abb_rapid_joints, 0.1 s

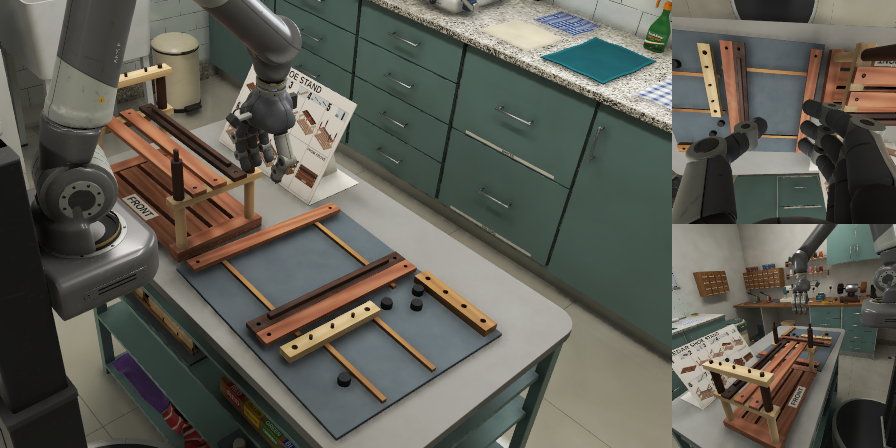R joints 16 10 20 123 -16 55 -99, 483 32 321, 0 5 -100, 3 100 5, 45, tips 0 -35 176, 30 33 178, 0 33 178, -30 33 178. Torso joints 873. Base. Camera -329 -988 1131, 57 57 -59, 74 -67 8
MoveAbsJ [16.0,10.5,20.0,122.6,-15.8,55.1,-98.7], vmax, fine, tool0;
g_MoveTo 44.7;
Set_thumb [0.0,-35.0,175.5];
Set_index [30.3,32.7,177.8];
Set_middle [0.0,33.0,177.8];
Set_ring [-30.3,32.6,177.8];
Set_torso [872.9];
Set_base [0.0,0.0,0.0];

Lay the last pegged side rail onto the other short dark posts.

MoveAbsJ [20.1,11.5,17.4,123.3,-15.9,52.9,-103.6], vmax, fine, tool0;
g_MoveTo 44.6;
Set_thumb [0.0,-35.3,175.7];
Set_index [30.3,32.5,177.7];
Set_middle [0.0,32.5,177.8];
Set_ring [-30.3,32.5,177.8];
